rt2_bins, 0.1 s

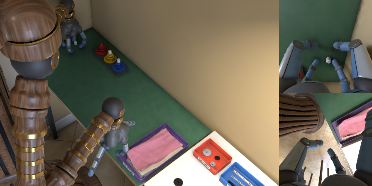R 299 -213 974, -1 5 -100, 54 -84 -5, 28, tips 0 -24 179, 146 0 157, 0 24 179, -146 0 158. L 380 661 800, 0 0 -100, -88 48 0, 77, tips 0 49 178, 48 0 178, 0 -47 178, -48 0 178. Base. Camera 21 -1018 2297, 29 59 -75, 91 -41 3

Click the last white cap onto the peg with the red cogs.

0 128 128 128 128 128 128 218 128 128 128 128 128 128 128 128 128 128 128 128 129 129 128 128 128 128 172 128 127 129 128 128 128 128 128 128 128 128 128 128 128 128
